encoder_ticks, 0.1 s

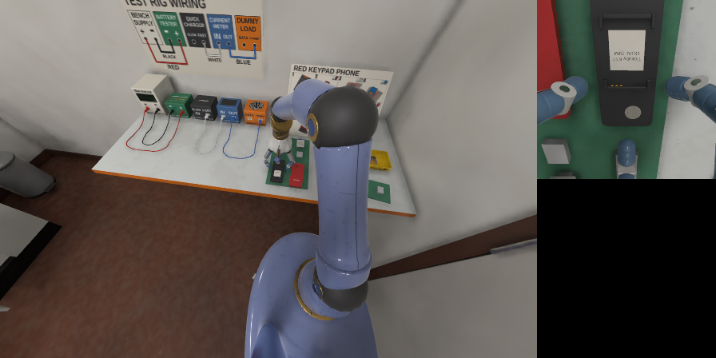R joints -19 27 -3 99 1 54 -38, 507 133 34, 0 -1 -100, 59 81 -1, 74, tips 0 -45 146, 39 22 147, -39 22 147. Torso joints 405. Base. Camera 12 154 618, 57 3 -82, 5 -100 0
1829,2356,2014,3180,2058,2658,1621,74,0,-45,146,39,22,147,-39,22,147,405,0,0,2048

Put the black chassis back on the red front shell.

1821,2365,2006,3189,2060,2638,1620,74,0,-45,146,38,22,147,-39,23,147,405,0,0,2048
